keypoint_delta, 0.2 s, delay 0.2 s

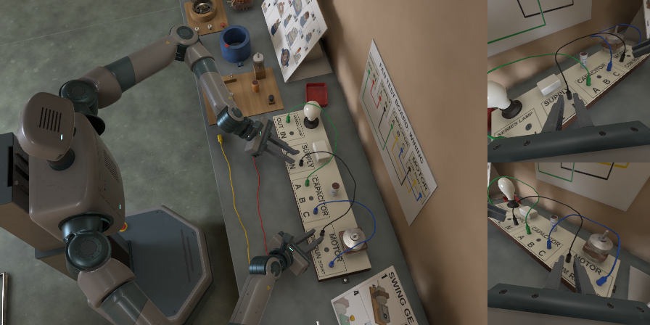R 107 1468 469, 60 60 53, 68 -2 -74, 24. L 46 1470 758, 76 60 -24, -32 2 -95, 24. Base. Camera 1555, -7 89 45, 100 8 0

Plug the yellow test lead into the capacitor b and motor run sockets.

R494491496496504498496504498 L493491504496504499497504499 B500500500
